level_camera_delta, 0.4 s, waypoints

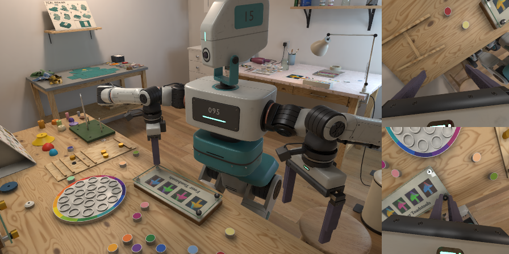R -148 548 869, 0 100 0, -15 0 99, 16. L 270 492 500, 0 100 1, -31 -2 95, 128. Base. Camera 617, -1 43 90, 100 3 0

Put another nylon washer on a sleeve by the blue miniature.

R500508501500500500492 L500500500 B500500500
